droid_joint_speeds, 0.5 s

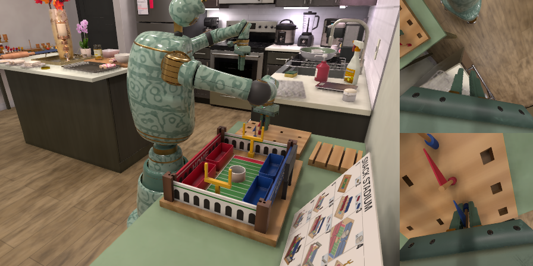R joints 86 21 -93 91 108 -100 58, 492 -63 41, 0 0 -100, -70 72 0, 12. L joints 111 59 -82 116 150 -129 120, 429 265 266, -1 -1 -100, -25 97 0, 15. Torso joints 283. Base. Camera 111 -1271 566, 5 91 -41, 100 -6 0

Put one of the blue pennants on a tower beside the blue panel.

[0.20, 0.14, 0.04, 0.16, 0.25, -0.13, 0.04, 1.00, 0.00, 0.00, 0.00, 0.00, 0.00, 0.00, 0.01, 0.86, 0.000, 0.000, 0.000, 0.000]
